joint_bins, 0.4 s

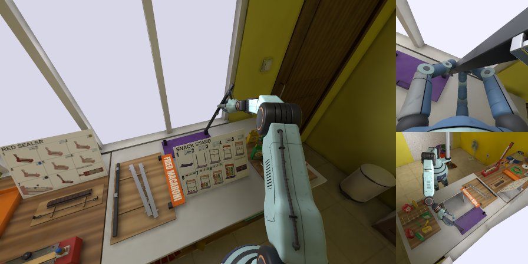R joints 30 56 60 84 41 4, 784 -267 1069, 86 24 -45, 11 -95 -29, 8, tips 0 -21 146, 3 6 144, -7 6 143. Torso joints 318. Base. Camera 48 180 1578, 70 -26 -66, -35 -94 0

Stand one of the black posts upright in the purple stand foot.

121 124 122 98 116 151 0 128 128 128 128 128 128 128 128 128 128 128 128 128
